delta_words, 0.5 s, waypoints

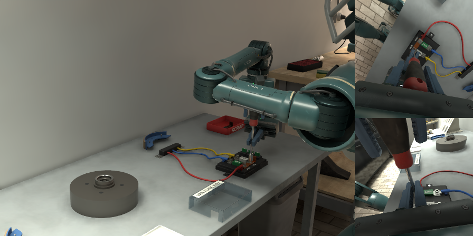R 259 551 1438, -46 30 -84, -88 0 48, 7. L 261 455 1442, 0 100 0, -95 0 30, 46. Base. Camera 652, 1 31 95, 100 -2 0

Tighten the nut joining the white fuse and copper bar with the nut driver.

R right 0 tipaway 0 open 1 L left 1 near 1 ccw 65 B500500500
